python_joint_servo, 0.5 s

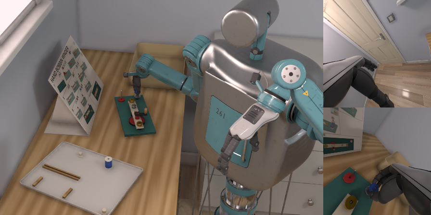R joints -24 10 76 107 3 -84 54, -14 -672 63, 1 0 -100, -51 -86 -1, 21, tips 16 29 124, 24 64 125, 6 65 126. L joints 107 55 -51 116 84 -111 54, 426 266 504, 0 0 -100, -100 0 0, 96, tips 15 12 123, 21 -106 124, 4 -106 125. Torso joints 343. Base. Camera 1133 766 1188, -56 -62 -55, -76 65 5
right.servo_j([-0.425, 0.182, 1.323, 1.865, 0.053, -1.474, 0.947])
right.gripper.move(0.021)
right.move_thumb(0.016, 0.029, 0.124)
right.move_index(0.024, 0.064, 0.125)
right.move_middle(0.006, 0.065, 0.126)
left.servo_j([1.861, 0.968, -0.898, 2.017, 1.459, -1.936, 0.943])
left.gripper.move(0.096)
left.move_thumb(0.015, 0.012, 0.123)
left.move_index(0.021, -0.106, 0.124)
left.move_middle(0.004, -0.106, 0.125)
torso.move(0.343)
base.move(0.000, 0.000, 0.000)

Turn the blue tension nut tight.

right.servo_j([-0.066, 0.384, 1.358, 1.578, -0.439, -1.925, 1.469])
right.gripper.move(0.006)
right.move_thumb(0.016, 0.041, 0.120)
right.move_index(0.023, 0.058, 0.123)
right.move_middle(0.006, 0.057, 0.123)
left.servo_j([1.858, 0.974, -0.896, 2.019, 1.460, -1.933, 0.941])
